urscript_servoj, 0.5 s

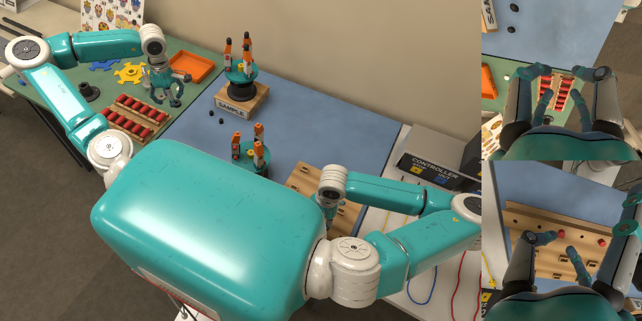R joints 66 58 -78 143 71 -85 43, 265 -195 63, 0 0 -100, 56 83 0, 24, tips 0 -19 123, 96 0 108, 0 19 123, -95 0 110. L joints 98 96 -90 121 -74 83 -84, 368 384 224, 0 0 -100, -60 -80 0, 44, tips 0 29 123, 29 0 123, 0 -29 123, -29 0 123. Torso joints 436. Base. Camera -176 -183 932, 50 28 -82, 46 -89 -2
servoj([1.1459, 1.0112, -1.3574, 2.4883, 1.2443, -1.4815, 0.7426]) # right
rq_move(207) # right
set_thumb([0.000, -0.019, 0.123]) # right
set_index([0.096, 0.000, 0.108]) # right
set_middle([0.000, 0.019, 0.123]) # right
set_ring([-0.095, 0.000, 0.110]) # right
servoj([1.7075, 1.6731, -1.5752, 2.1204, -1.2833, 1.4413, -1.4596]) # left
rq_move(165) # left
set_thumb([0.000, 0.029, 0.123]) # left
set_index([0.029, 0.000, 0.123]) # left
set_middle([0.000, -0.029, 0.123]) # left
set_ring([-0.029, 0.000, 0.123]) # left
set_torso([0.436])
set_base([0.000, 0.000, 0.0000])

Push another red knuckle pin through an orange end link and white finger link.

servoj([1.1161, 1.0080, -1.3763, 2.4707, 1.2066, -1.4615, 0.7258]) # right
set_thumb([0.000, -0.018, 0.123]) # right
set_ring([-0.097, 0.000, 0.108]) # right
set_base([0.000, 0.000, -0.0001])
